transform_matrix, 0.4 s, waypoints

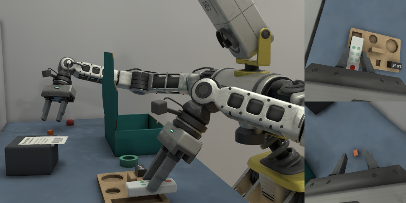R 603 -367 69, 33 47 -82, 82 -57 0, 48. L 446 271 53, 57 -5 -82, -9 -100 0, 33. Base. Camera 674 945 329, -32 -94 -16, -95 32 0
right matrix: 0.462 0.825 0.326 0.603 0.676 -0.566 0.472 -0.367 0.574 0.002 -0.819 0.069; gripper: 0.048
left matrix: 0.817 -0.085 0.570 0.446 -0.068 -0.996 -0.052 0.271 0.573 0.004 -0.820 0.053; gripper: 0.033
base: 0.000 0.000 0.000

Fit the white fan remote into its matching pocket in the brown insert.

right matrix: 0.462 0.825 0.326 0.603 0.676 -0.566 0.473 -0.367 0.574 0.002 -0.819 0.070
left matrix: 0.821 -0.078 0.565 0.453 -0.050 -0.997 -0.065 0.271 0.569 0.026 -0.822 0.051; gripper: 0.023
